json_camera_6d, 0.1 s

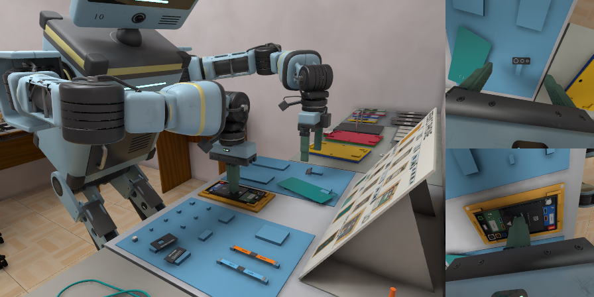R 28 98 740, 5 95 31, -82 -14 56, 0. L 257 9 835, 5 95 31, 58 -28 77, 100. Base. Camera 1098, -5 -95 -31
{"right": {"position": [0.028, 0.098, 0.740], "rotation": [-0.571, 0.284, -0.771, -0.820, -0.140, 0.556], "gripper": 0.000}, "left": {"position": [0.257, 0.009, 0.835], "rotation": [-0.815, -0.141, 0.562, 0.577, -0.276, 0.769], "gripper": 0.100}, "base": [0.000, 0.000, 0.000]}

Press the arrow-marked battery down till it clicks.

{"right": {"position": [0.027, 0.107, 0.743], "rotation": [-0.570, 0.283, -0.771, -0.820, -0.141, 0.555], "gripper": 0.000}, "left": {"position": [0.258, 0.009, 0.835], "rotation": [-0.815, -0.140, 0.562, 0.577, -0.276, 0.769], "gripper": 0.100}, "base": [0.000, 0.000, 0.000]}
